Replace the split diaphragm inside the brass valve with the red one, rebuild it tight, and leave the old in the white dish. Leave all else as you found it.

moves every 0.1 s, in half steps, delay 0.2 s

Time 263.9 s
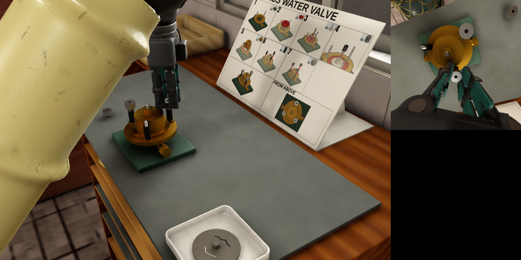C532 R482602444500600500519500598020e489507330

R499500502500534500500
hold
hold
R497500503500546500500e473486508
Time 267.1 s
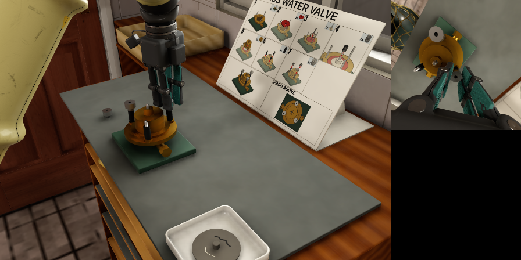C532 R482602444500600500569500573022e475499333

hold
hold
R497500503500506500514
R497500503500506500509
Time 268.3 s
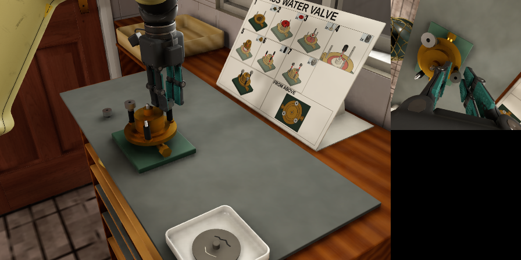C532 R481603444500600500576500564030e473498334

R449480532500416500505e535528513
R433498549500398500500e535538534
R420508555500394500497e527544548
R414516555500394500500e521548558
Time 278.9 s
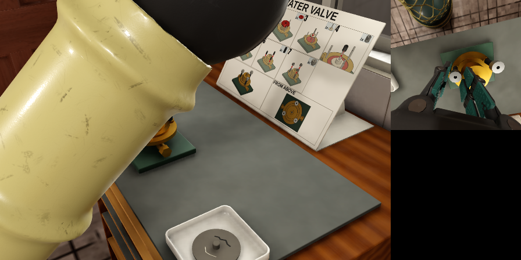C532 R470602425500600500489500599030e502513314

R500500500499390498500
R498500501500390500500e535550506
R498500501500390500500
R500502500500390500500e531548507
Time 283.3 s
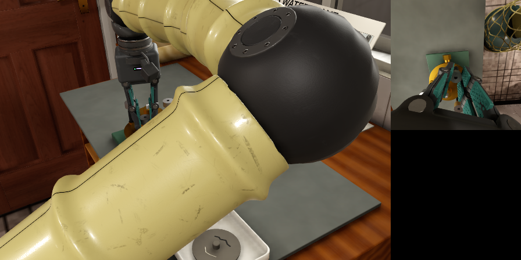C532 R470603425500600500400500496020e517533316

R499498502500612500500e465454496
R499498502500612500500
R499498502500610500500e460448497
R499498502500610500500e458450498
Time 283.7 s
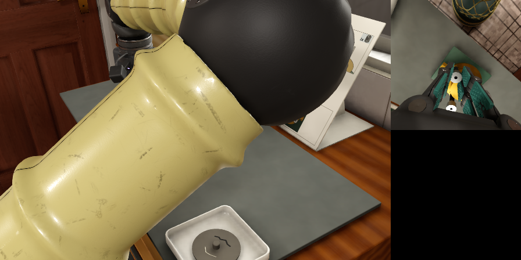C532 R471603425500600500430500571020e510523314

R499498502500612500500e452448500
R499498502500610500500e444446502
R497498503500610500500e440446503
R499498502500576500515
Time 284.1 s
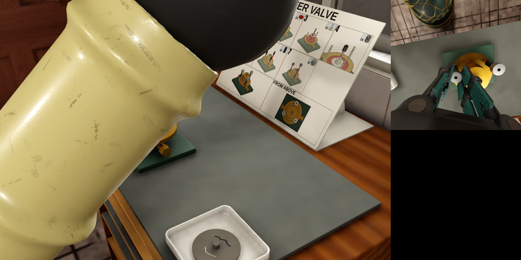C532 R471603425500600500506500600020e501512314

R499498502500492500510e504504501
R499498502499420498500e545540497
R502502499500392500500
R499502498500388500500e556554498
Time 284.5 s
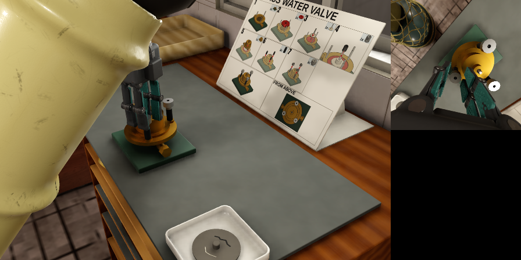C532 R470602426500600500548500588034e494505314

R498500501500390500500e552554501
R500500500500390500500e547554503
R502500499500390500500e540552503
R500500500499390498500e537550504
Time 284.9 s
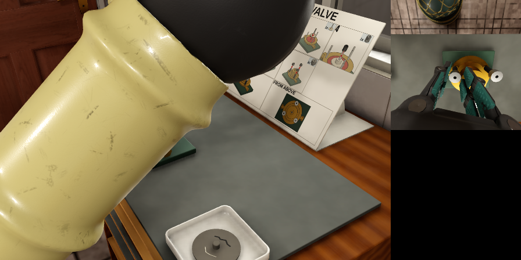C532 R470602425500600500468500595030e506517314

R498500501499390498500
R498502501500388500500e531546507
R500500500500388500500e533550507
R500502500500390500500
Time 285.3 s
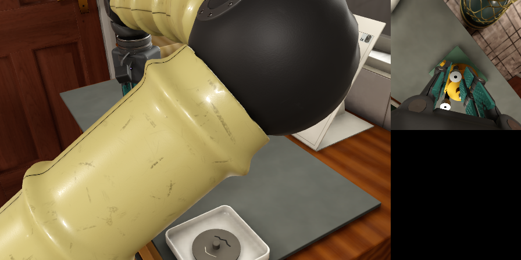C532 R470602425500600500409500541030e514527315

R500500500500394500500e523542508
R498500501500394500500
R500502500500394500500e519540509
R500500500499396498500e519540509
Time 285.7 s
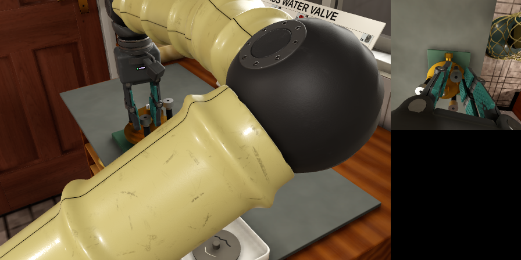C532 R470602425500600500408500460030e520537316

R500500500499396498500
R498500501500394500500e515536508
R498500501500394500500
R500500500500394500500e515538508
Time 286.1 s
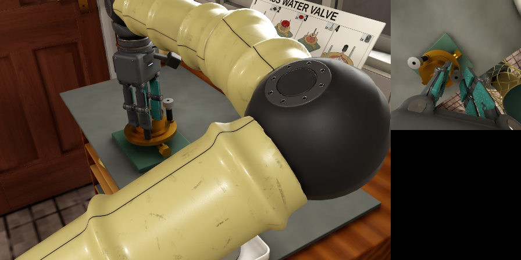C532 R471602425500600500464500407030e524545318

R498500501500396500500
R500502500500396500500e511534509
R500500500500394500500e511534509
R500500500500394500500e509532510
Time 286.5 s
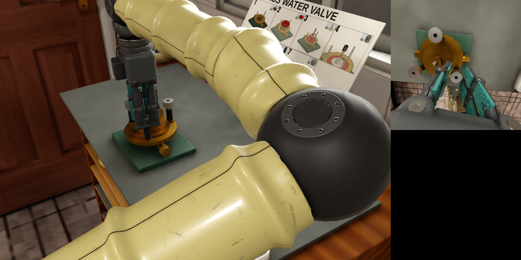C532 R470602425500600500541500409030e527553320

R498500501500396500500e509532510
R498500499499396498481
R500500500500422500500e506522507
R500500500500462500500
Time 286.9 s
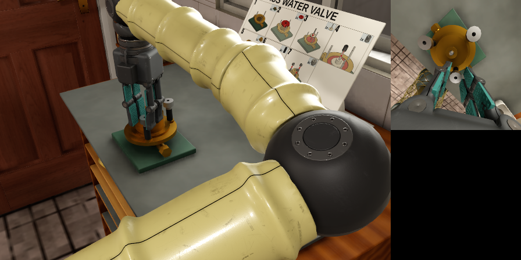C532 R470602425500600500594500465030e529560322

hold
hold
R500500500500508500500
R498500501500544500500
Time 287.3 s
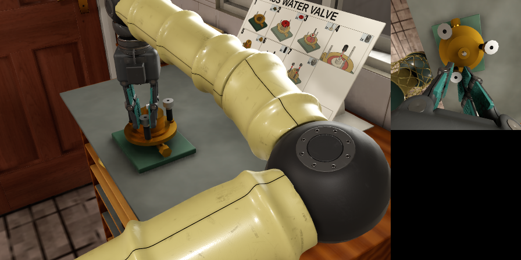C532 R470602425500600500600500501021e529563323

R498500501500584500500e494478493
R498500501500602500500
R498500501500606500500e491472492
R498500501500606500500
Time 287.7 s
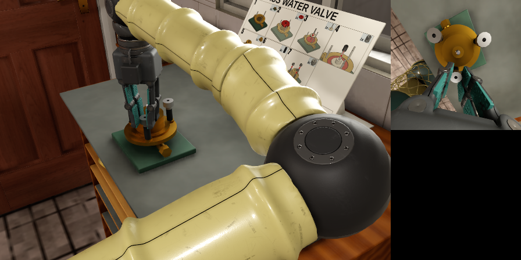C532 R470602425500600500595500469021e529560322

R498500501500606500500e491472492
R498500501500606500500
R498500501500606500500e490470493
R498500501500606500500
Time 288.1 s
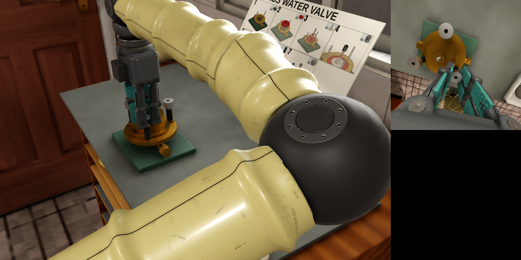C532 R470602425500600500545500411021e527553320

R498500501500604500500e485464492
R498500501500604500500e486468494
R499500502500606500500
R499500502500606500500e483464492
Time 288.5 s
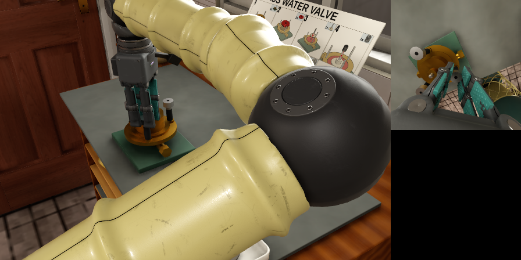C532 R470602425500600500468500405021e524546318

R499500502500606500500
R499500502501606502500e479462494
R499500502501606502500e479464494
R499500502500606500500e477462494
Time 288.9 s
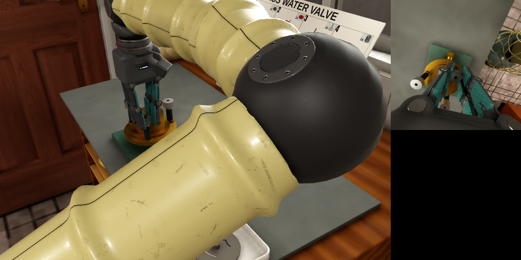C532 R470602425500600500410500457021e520537316

R499500502500608500500
R499500502500610500500e471456494
R499500502500610500500
R499500502500610500500e465452496
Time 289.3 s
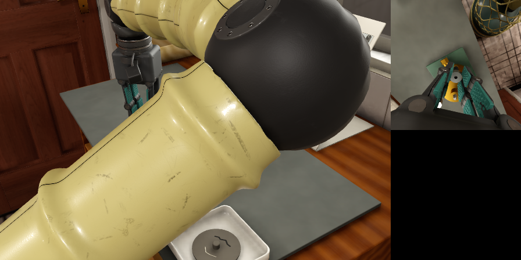C532 R470603425500600500406500535021e514528315

R499500502500610500500
R499500502502610499500e458450498
R499500502502612499500
R499500502500612500500e448450501
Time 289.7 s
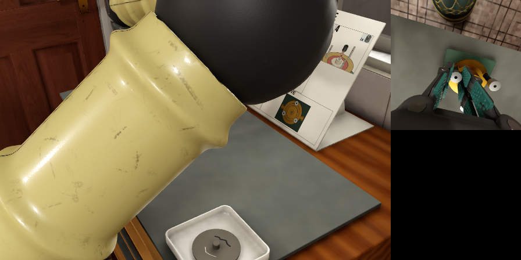C532 R471603425500600499463501593021e507518314

R497500503500610500500
R499500502502582499514e457460502
R499500502502500499509
R499500502500424500500e543538498
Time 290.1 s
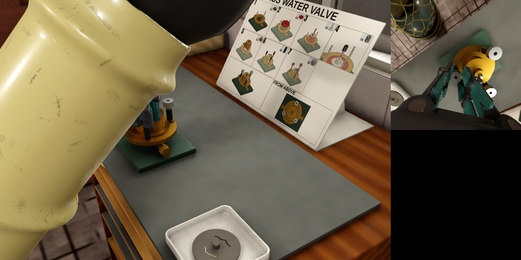C532 R471603425500600499544501590021e495507314

R502502499500394500500e558556498
R500500500500390500500e556556498
R498498501499388498500e551554502
R498500501499388498500
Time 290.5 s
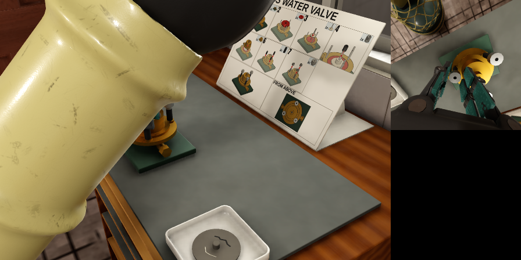C532 R471603425500600500512500599030e501512314

R500502500500390500500e540550503
R500500500500390500500e540554503
R500500500500390500500
R500500500500390500500e531546506
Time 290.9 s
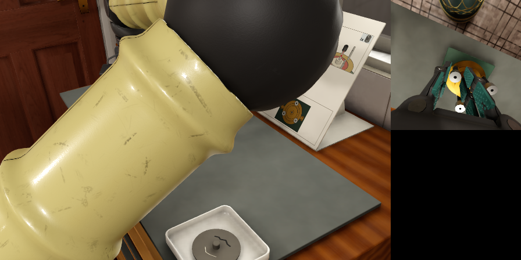C532 R470603425500600500434500575030e510523314

R498500501500390500500e529548508
R500502500500390500500e528546509
R500502500499392498500e523542508
R498500501499394498500
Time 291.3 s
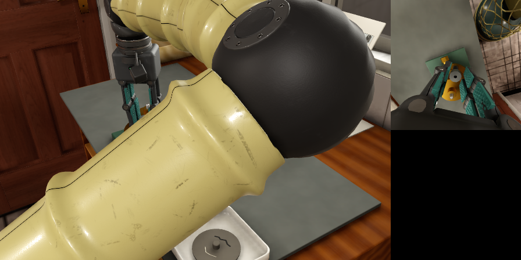C532 R470602425500600500400500502030e518533315

R498500501500394500500e519538507
R500500500500394500500e521544508
R502500499500396500500
R500500500500396500500e515536508
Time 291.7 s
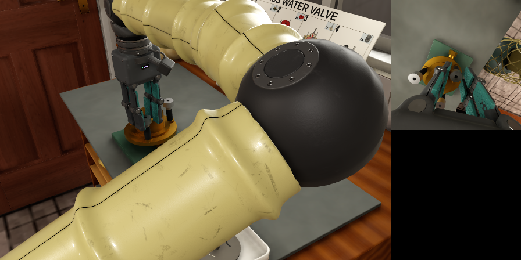C532 R470602426500600500430500429030e522542317

R498500501500394500500
R498502501499394498500e512534511
R498500501499396498500
R498500499500396500500e511534509
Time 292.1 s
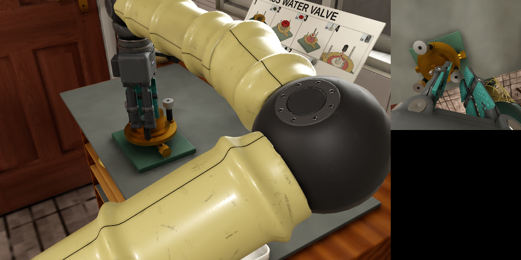C532 R470603425499600500501500400030e526550319

R500500500500394500500
R502502499500394500500e511536509
R498500501500396500500
R498500501500396500500e507532510
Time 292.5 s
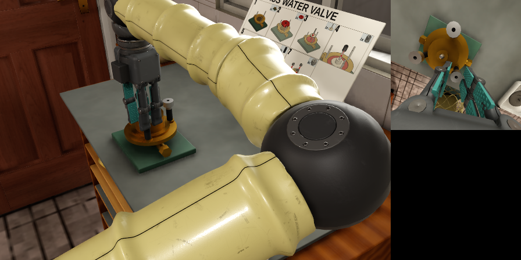C532 R470603425500600500572500431030e528556321

R498500501500418500481
R500500500500458500500
hold
hold
